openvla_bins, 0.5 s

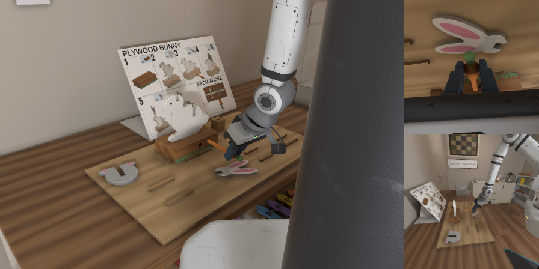R 81 50 834, -32 60 73, -78 27 -56, 22. Camera 473, 1 -89 -45

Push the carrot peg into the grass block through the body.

122 139 135 128 117 123 0
